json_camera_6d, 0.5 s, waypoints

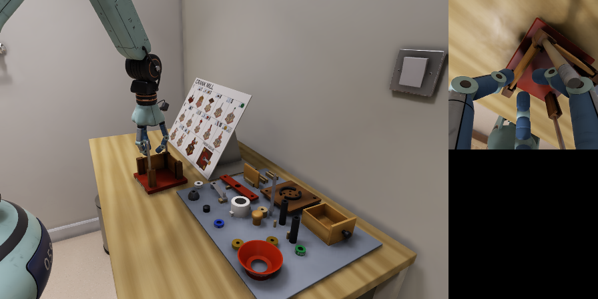R -232 -2 847, -4 90 43, 61 37 -70, 26, tips 0 -21 147, 18 10 147, -18 11 147. Base. Camera 428, 3 -92 -39
{"arm": {"position": [-0.232, -0.002, 0.847], "rotation": [0.793, -0.235, 0.562, 0.608, 0.367, -0.704], "gripper": 0.026, "thumb": [0.000, -0.021, 0.147], "index": [0.018, 0.010, 0.147], "middle": [-0.018, 0.011, 0.147]}, "base": [0.000, 0.000, 0.000]}

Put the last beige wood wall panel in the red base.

{"arm": {"position": [-0.209, -0.088, 0.806], "rotation": [0.715, -0.265, 0.647, 0.698, 0.334, -0.634], "gripper": 0.026, "thumb": [0.000, -0.022, 0.147], "index": [0.018, 0.010, 0.147], "middle": [-0.019, 0.011, 0.147]}, "base": [0.000, 0.000, 0.000]}
